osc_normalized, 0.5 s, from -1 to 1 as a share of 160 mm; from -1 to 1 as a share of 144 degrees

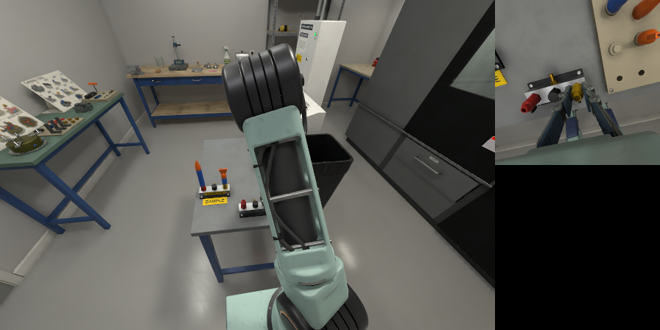R 440 -26 40, 0 0 -100, -3 -100 0, 24. Base. Camera 3 124 662, 74 -10 -67, -14 -99 0

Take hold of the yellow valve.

[0.004, 0.002, 0.048, 0.000, 0.000, 0.030, 0.48, 0.000, 0.000, 0.000]
